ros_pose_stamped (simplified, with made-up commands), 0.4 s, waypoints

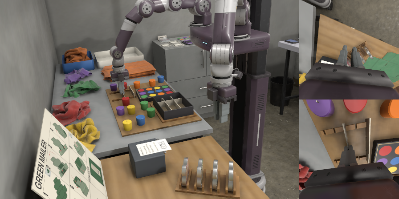R 552 -159 37, -1 0 -100, -100 -1 1, 1. L 315 543 160, 0 1 -100, -20 98 1, 16. Base. Camera 746 1337 634, -21 -89 -40, -96 26 -8
right_pose: {position: {x: 0.5519, y: -0.1594, z: 0.0371}, orientation: {x: 0.710, y: -0.704, z: -0.004, w: 0.001}}
right_gripper: {position: 0.0014}
left_pose: {position: {x: 0.3147, y: 0.5427, z: 0.1595}, orientation: {x: 0.099, y: -0.995, z: -0.004, w: 0.002}}
left_gripper: {position: 0.0164}
base: {forward: 0.0000, left: 0.0000, turn_left: 0.000}

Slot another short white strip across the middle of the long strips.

right_pose: {position: {x: 0.5514, y: -0.1585, z: 0.0771}, orientation: {x: 0.706, y: -0.709, z: -0.004, w: 0.002}}
right_gripper: {position: 0.0004}
left_pose: {position: {x: 0.3146, y: 0.5428, z: 0.1594}, orientation: {x: 0.099, y: -0.995, z: -0.004, w: 0.002}}
